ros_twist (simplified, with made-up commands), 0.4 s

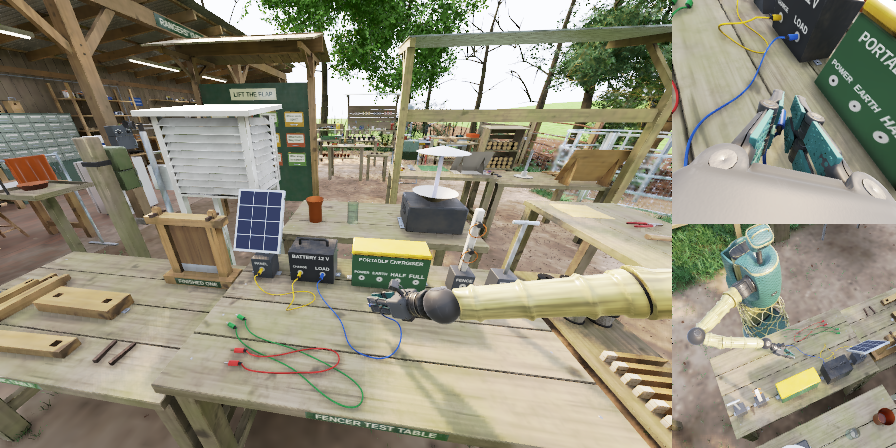R 665 -239 95, 68 47 -56, 56 -83 0, 13. Head -10 26. Camera 140 -17 656, 89 -15 -44, -17 -99 0

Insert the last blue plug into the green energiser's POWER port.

twist: {linear: {x: 0.060, y: 0.026, z: 0.000}, angular: {x: 0.03, y: -0.10, z: -0.87}}
gripper: {position: 0.006}
head: {pan: 0.00, tilt: 0.00}
